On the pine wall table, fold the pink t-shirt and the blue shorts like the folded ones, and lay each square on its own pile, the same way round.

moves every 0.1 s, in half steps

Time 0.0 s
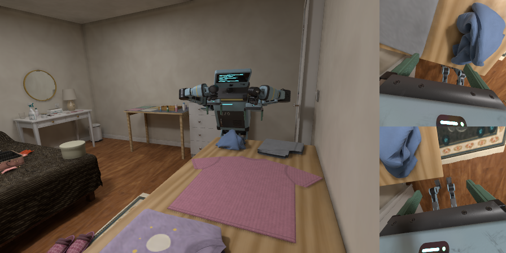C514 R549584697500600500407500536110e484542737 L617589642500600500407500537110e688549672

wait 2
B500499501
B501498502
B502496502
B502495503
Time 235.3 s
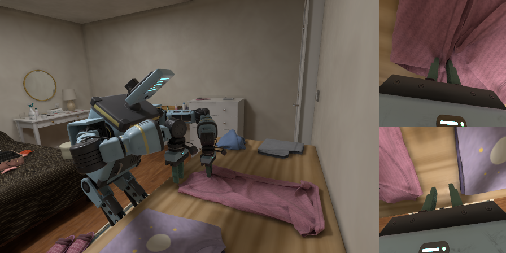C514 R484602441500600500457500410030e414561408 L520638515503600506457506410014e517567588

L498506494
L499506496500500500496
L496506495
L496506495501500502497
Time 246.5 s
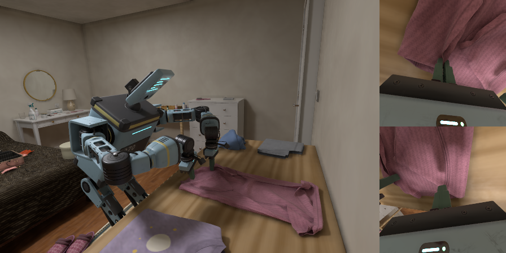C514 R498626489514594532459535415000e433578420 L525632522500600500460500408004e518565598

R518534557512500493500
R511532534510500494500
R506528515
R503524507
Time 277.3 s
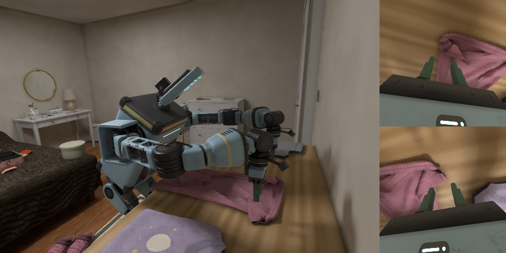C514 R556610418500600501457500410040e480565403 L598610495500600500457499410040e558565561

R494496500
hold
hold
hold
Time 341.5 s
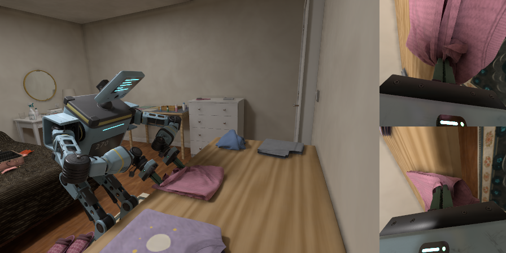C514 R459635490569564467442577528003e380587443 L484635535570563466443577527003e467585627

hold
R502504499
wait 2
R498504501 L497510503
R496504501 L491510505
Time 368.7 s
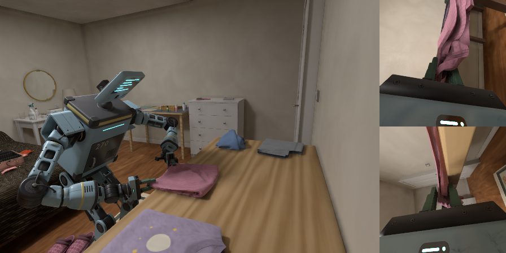C514 R450634496591500541500600500027e338607435 L471634539532500405500600500026e457594657

R502504499500500500490 L500504500
R502506499500500500490 L500504500500500500490
R502506499500500500491 L502506499
R499506498500500500491 L502506499500500500495
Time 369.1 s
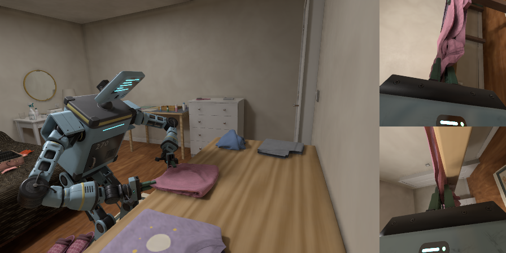C514 R450635496591500541500600500008e338607435 L471636538532500405500600500008e457595657

R500508500 L500506500500500500495
L500504500
hold
hold
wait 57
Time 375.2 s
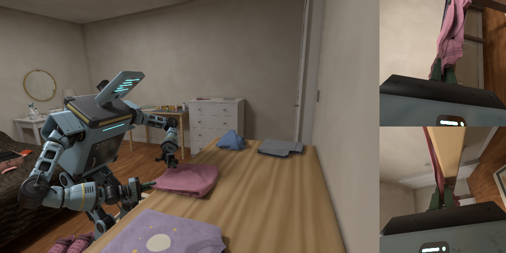C514 R450636496591500541500600500008e338608435 L471636538532500405500600500008e457595656

L499502498e495508504
Le483522513
Le476532520
Le473534519
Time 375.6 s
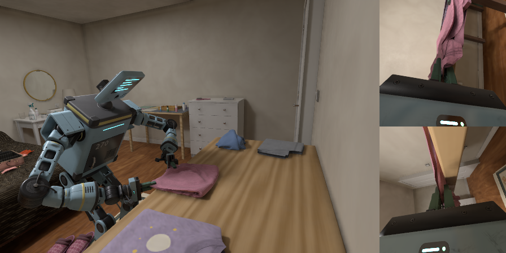C514 R450636496591500541500600500008e338607435 L471636538532500405500600500008e454599659

Le474534516
Le473532514
Le471534513
Le470534511
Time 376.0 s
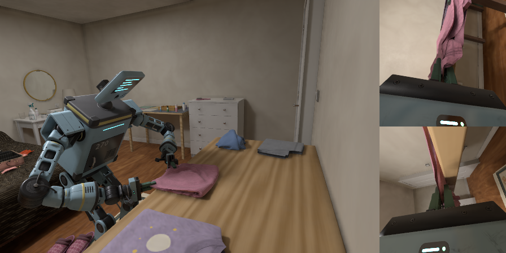C514 R450636496591500541500600500008e338607435 L471636538532500405500600500008e448607662

Le471534509
L499500498e471534507
L497500499500502500500e468536506
Le467536504
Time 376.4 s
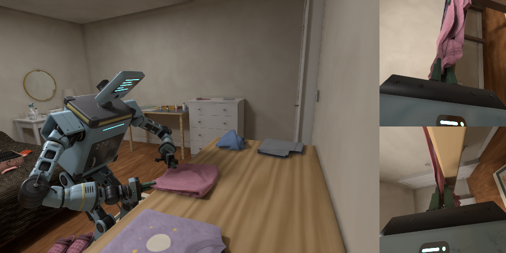C514 R450636496591500541500600500008e338607435 L471636538531500405500600500008e442614664

L500500500e467536502
Le466536500
L499500498e463536497
Le462536495
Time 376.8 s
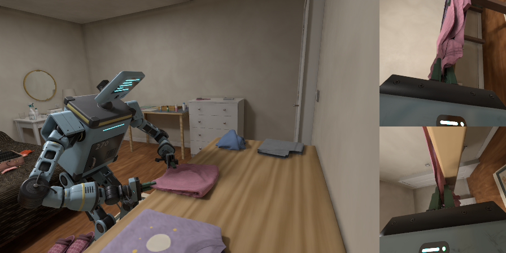C514 R450636496591500541500600500008e338607435 L471636538531500405500600500008e434622664

Le464534495
R500502500
Re490514508
Re480528514 Le493506498
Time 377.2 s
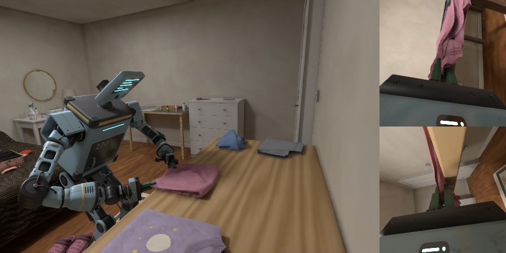C514 R450636496591500541500600500008e337609436 L471636538531500405500600500008e430626663

Re479530517
Re481530518
Re482528520
Re482528520
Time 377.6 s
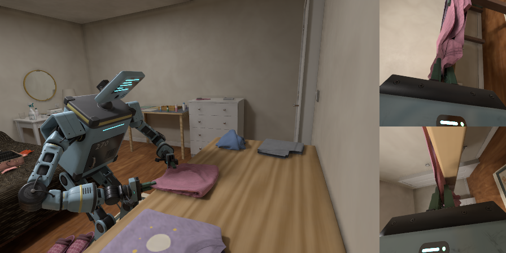C514 R450636495591500541500600500008e333615440 L471636538531500405500600500008e429627663

R500500500e486524518
R501500502e487522516
Re489520515
R500498500e491518514 L497496497
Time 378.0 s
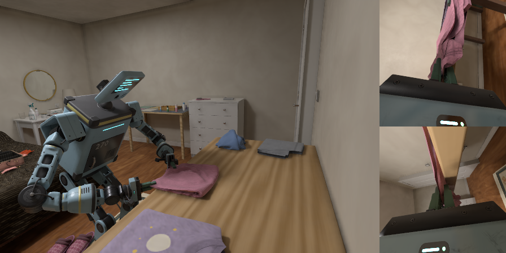C514 R450636495591500541500600500008e330620443 L471636538531500405500600500008e429627663

R502490499501500504500e492512512 L494484490500502504500
R502482499503500507500e491512510 L499482498503500507500
R502476499505500509500e491516514 L506482504506498510500
R503476501506500510500e490522519 L508480503506498510500
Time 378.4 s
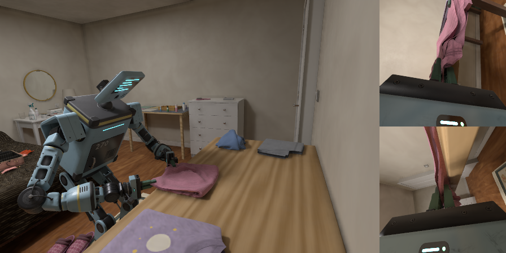C514 R450633495591503541495600502008e328623446 L471633538531504405495600502008e416638657

R504472500504500511500e492524524 L506472500506500510500
R504470499505500513500e495524526 L502470499507500512500
R502468499507500512500e500522522 L502468499508500514500
R502466499508500514500 L502466499508500514500
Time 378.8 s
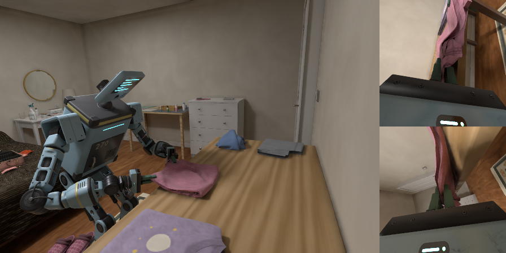C514 R451627495590510541486599507008e327628451 L472627538530511405486599507008e414641652

R501464497506500515500 L502462499508500514500
R501460497508500516500 L500460500506498517500
R500460500508500516500 L500460500507498519500
R501458502509500518500 L500458500509500518500
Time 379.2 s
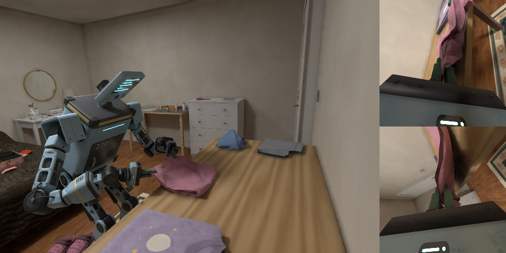C514 R451619495589518542474596513008e330629452 L472619538529520406474596512008e417642646

R500456500510500520500 L502454499510502520500
R500454500510500522500 L500452500511500524500
R500452500512500525500 L498450501512500525500e558474473
R498448501513500527500 L496450501514500525500
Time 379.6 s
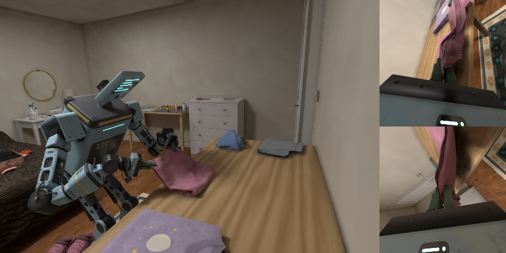C514 R451609495585529544459589520008e338626449 L472608538524532408458589520008e427638640

R496446501513500527500e548462473 L495448504514500527500
R495446504513500527500e546456469 L495446504513500527500
R494446502513500527500 L494444502513500527500
R494448502513500527500 L493446503513500529500
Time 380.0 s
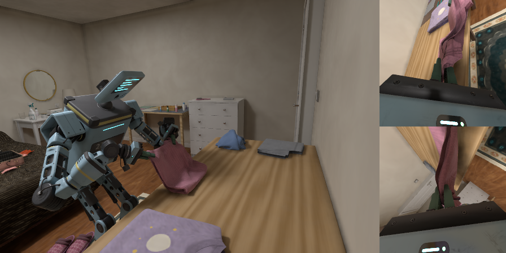C514 R450597496577542547442576528008e348617444 L471597539517545412442577528008e440630633

R493448503515500528500 L493448503513500529500
R491450504515500528500 L491450505515500528500
R490450506513500527500 L488450507514500527500
R486450508512500525500 L486450508513500527500
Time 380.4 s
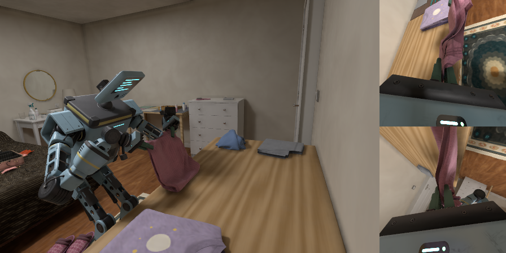C514 R448586497568552552427559535008e359608441 L469586540506556418428559535008e452619626

R482450509512500525500 L482450509512500525500e542442486
R478450510512500525500 L478450510512500525500e544434502
R475452514512500525500 L475452514512500525500e538432511
R473454514514500525500 L472454515512500525500e532436511
